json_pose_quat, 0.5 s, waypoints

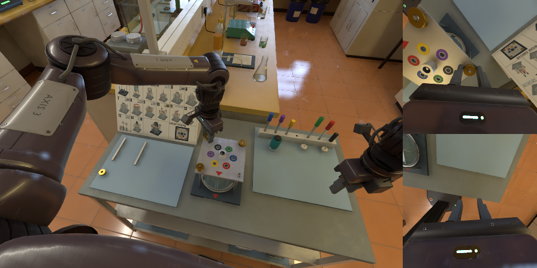R 431 -280 271, 0 0 -100, 36 -93 0, 34. L 554 128 194, 0 0 -100, 67 75 0, 32. Base. Camera 130 21 750, 60 19 -78, 29 -96 0
{"right": {"position": [0.431, -0.280, 0.271], "rotation": [0.001, 0.983, 0.182, 0.001], "gripper": 0.034}, "left": {"position": [0.554, 0.128, 0.194], "rotation": [0.003, -0.356, -0.934, -0.001], "gripper": 0.032}, "base": [0.000, 0.000, 0.000]}

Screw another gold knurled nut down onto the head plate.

{"right": {"position": [0.431, -0.281, 0.271]}, "left": {"rotation": [0.004, -0.484, -0.875, -0.001], "gripper": 0.000}}
